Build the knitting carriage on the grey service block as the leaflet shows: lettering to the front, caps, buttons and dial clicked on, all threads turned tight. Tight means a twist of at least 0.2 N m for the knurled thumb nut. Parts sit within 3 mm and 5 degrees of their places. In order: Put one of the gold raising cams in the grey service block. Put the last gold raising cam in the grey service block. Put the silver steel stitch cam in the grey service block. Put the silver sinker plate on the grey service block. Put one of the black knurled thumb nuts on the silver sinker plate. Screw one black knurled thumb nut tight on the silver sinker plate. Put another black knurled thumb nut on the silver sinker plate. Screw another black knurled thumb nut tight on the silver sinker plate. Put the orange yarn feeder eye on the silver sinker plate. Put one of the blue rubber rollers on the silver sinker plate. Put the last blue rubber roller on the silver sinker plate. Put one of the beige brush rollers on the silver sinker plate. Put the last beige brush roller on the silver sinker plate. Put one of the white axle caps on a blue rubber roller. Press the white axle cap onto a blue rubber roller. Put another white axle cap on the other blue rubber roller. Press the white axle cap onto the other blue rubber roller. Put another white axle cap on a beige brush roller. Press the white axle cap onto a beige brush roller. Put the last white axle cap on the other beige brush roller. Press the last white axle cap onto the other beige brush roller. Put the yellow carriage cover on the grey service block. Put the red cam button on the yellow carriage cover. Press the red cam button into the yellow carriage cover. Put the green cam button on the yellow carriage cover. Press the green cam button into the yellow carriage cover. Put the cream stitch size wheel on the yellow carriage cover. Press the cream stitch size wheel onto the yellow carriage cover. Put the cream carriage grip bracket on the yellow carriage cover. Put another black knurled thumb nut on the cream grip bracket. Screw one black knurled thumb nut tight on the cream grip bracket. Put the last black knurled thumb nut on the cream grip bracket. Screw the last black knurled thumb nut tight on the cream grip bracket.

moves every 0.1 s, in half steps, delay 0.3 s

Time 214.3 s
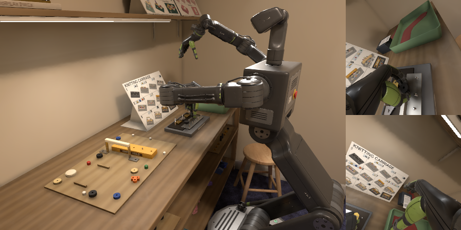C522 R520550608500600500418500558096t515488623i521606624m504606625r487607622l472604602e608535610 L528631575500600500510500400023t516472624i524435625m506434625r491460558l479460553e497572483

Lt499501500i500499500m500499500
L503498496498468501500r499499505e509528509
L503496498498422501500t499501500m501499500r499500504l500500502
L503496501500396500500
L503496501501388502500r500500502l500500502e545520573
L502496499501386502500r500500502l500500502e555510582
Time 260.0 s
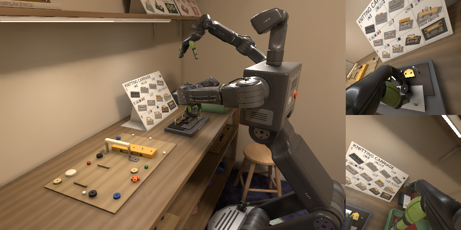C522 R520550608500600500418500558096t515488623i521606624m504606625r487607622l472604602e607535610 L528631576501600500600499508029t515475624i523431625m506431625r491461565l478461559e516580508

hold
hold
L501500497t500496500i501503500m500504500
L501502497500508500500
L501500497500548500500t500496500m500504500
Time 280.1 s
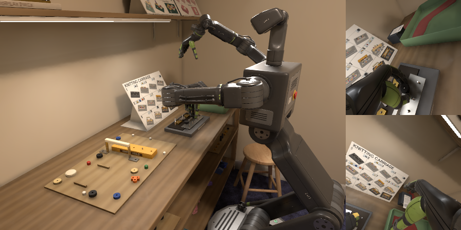C522 R520550608500600500418500558096t515488623i521606624m504606625r487607622l472604602e608535610 L528631575500600500541500409028t515476624i524432625m506431625r490460559l478460554e499574487

L500498500500398500500r500500502
L499498498499398503500l500500502
L501496497499404503500r500499501e563516563
L501498497498440501500r500499501
L501498497l500500501
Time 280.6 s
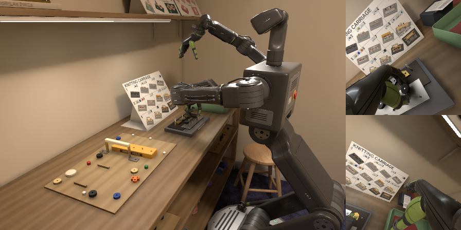C522 R521550608500600500418500558096t515488623i521606624m504606625r487607622l472604602e608535610 L528631576501600500593499464029t515476624i524431625m506431625r490461564l479461558e508577500

L500498496500496500500r500500501
hold
hold
L501500497t500496500i500504500m501505500
L501502497
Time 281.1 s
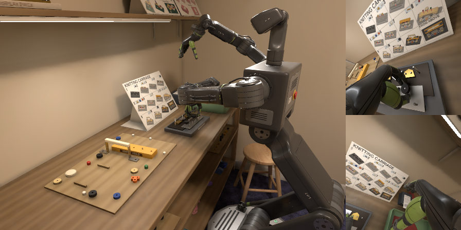C522 R520550608500600500418500558096t515488623i521606624m504606625r487607622l472604602e607535610 L528630575500600500600500500030t515476624i524431625m506431625r490460566l479461559e516579508

L501502497i500504500m500505500
Lt500499500i500505500m500505500
Lt500501500m500500499
Lt501488497i499505498m500506497r500500499l500500499
Lt503474491i498510496m499512494r500500497l501500498
L501498497500504500500t503470489i498512496m499514494l501499497
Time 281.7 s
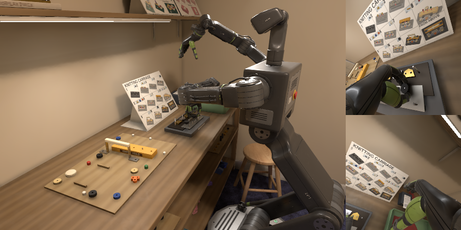C522 R520550608500600500418500558096t515488623i521606624m504606625r487607622l472604602e607535610 L528631575500600500600500500022t515473624i524436625m506436626r490460566l479461559e517580508

L501498497500526500500i498512496m499514494r500500497
L501498497500550500500m499515494r500500497l501500497
L501498497500560500500i498513495r500500497l500500498
L501498497502560499500m500514495r500500497l500500498
L501498497502560499500r500500497l500500498e463484459
L501498497500560500500t501475491i499511496m501512495l500499498
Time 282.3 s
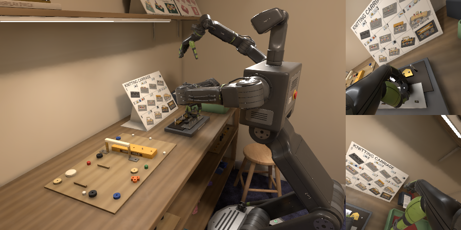C522 R521550608500600500418500558096t515488623i521606624m504606625r487607622l472604602e607535610 L528631575500600499598500481018t515470624i523437625m505437625r490460562l479460556e513579505

L501498497500560500500t501476491m500511495r500499497l500499498
L501498497502562499500t500477492i498510497
L501498497502562499500i498509497l500499499e472486458
L501498497502556499500t500478492r499499499l500499499
L501496497502534499500t500477492i499510497
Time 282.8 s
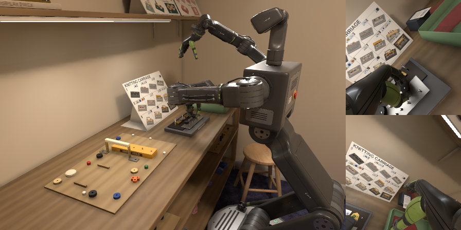C522 R520550608500600500418500558096t515488623i521606624m504606625r487607622l472604602e608535610 L528631575499600499572500431018t516471624i524438625m506438625r491460558l479460553e504575494

L501496497500512500500t500479493m500510496r499499499
L501498497500502500500
hold
Lt499484495i499507498m500508497r500499500
Lt500494499i499502499m500503499
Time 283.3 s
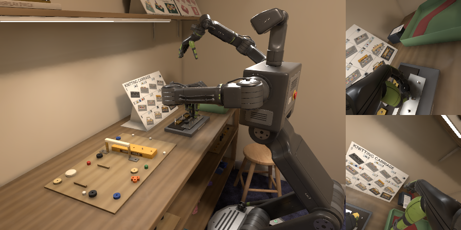C522 R520550608500600500418500558096t515488623i521606624m504606625r487607622l472604602e608535610 L528631575500600500540500409018t516470624i524437625m506437625r490459556l478459551e499573487

Lt500501500i500499500m500499500r500501500
Lt500503500i500497500m500497500r500501500
Lt500504500i500496500m500496500
hold
Lm500497500
Li500498500m500498500r500500502l501502503
